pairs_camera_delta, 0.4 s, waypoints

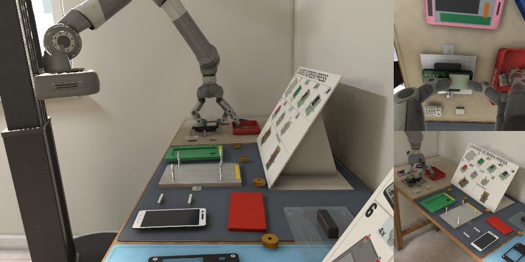R 64 -31 1269, 7 97 25, 99 -4 -11, 34, tips 0 -30 158, 30 111 168, 0 27 159, -30 111 167. Camera 326, -6 -97 -25

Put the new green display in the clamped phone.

position x=-1 y=+1 z=-1 rotation rx=+0.0 ry=-0.1 rz=+0.0 grip=-15 thumb thumb_x=+0 thumb_y=+3 thumb_z=-1 index index_x=+0 index_y=+0 index_z=+0 middle middle_x=+0 middle_y=-3 middle_z=-1 ring ring_x=+0 ring_y=+0 ring_z=+0
